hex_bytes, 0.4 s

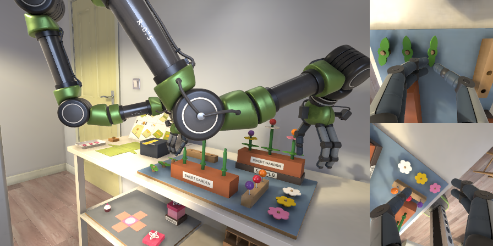R 345 168 537, 0 100 0, 9 0 -100, 79, tips 0 -49 146, 12 47 147, -12 47 147. L -27 279 903, -8 99 7, 70 0 71, 9, tips 0 13 144, 12 -14 146, -12 -13 146. Camera 1114, 0 16 99, 100 -3 0

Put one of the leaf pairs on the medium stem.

8008008008008008005E580080080080080080080080080084E7F981780A8037C7BFD8008AF80C80076C80C80075F80F
